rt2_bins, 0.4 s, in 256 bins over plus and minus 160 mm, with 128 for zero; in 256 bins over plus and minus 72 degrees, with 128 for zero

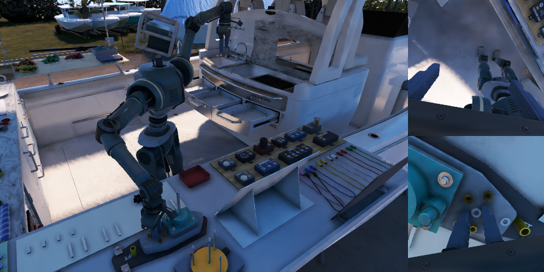R 313 -680 60, 0 -1 -100, 3 -100 1, 20. L 312 276 535, 0 0 -100, 0 -100 0, 110. Base. Camera 689 -1257 865, -27 82 -51, 95 31 0

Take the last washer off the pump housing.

0 140 125 147 128 128 153 209 128 128 128 128 128 128 0 128 128 128
